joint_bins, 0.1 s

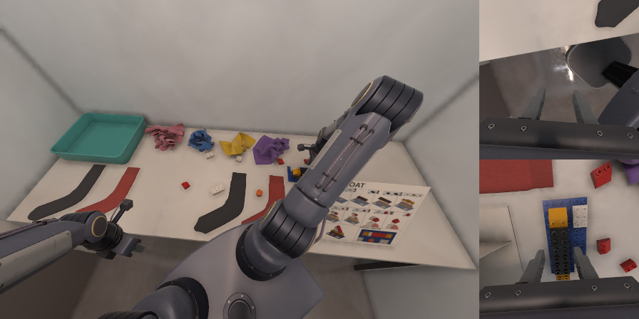R joints 68 28 3 103 -18 32 -104, 225 -574 101, 0 0 -100, 80 -60 0, 46. L joints -29 14 -25 137 -25 35 -27, 293 197 202, 0 0 -100, -80 -60 0, 44. Torso joints 588. Base. Head -33 55. Camera 33 -41 811, 49 -31 -82, -54 -84 0

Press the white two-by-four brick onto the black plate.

117 123 126 138 122 126 137 106 128 128 128 128 128 128 128 102 128 128 128 128 128 128
